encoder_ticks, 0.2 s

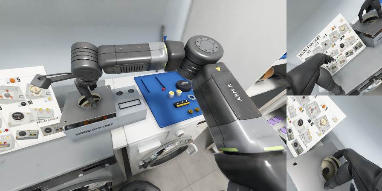R joints 119 13 -95 97 78 -69 65, 501 81 140, 0 1 -100, 91 42 0, 89, tips 15 -5 125, 24 99 126, 6 99 126, -10 43 56, -22 42 51. L joints 125 100 -74 124 97 -92 20, 332 422 204, 0 0 -100, -100 9 0, 96, tips 15 12 123, 21 -106 124, 4 -106 125, -13 -107 122, -28 -104 102. Torso joints 202. Base. Head -20 35. Camera 144 -27 443, 68 -28 -67, -34 -94 5
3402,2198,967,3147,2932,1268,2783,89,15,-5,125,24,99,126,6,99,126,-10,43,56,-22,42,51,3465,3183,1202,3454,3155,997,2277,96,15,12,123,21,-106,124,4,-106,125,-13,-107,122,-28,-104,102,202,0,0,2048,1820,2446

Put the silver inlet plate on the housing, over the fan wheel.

3393,2197,962,3151,2919,1273,2793,74,15,23,127,23,83,127,6,84,125,-10,43,56,-22,42,51,3464,3183,1201,3454,3155,997,2277,96,15,12,123,21,-106,124,4,-106,125,-13,-107,122,-28,-104,102,202,0,0,2048,1820,2446
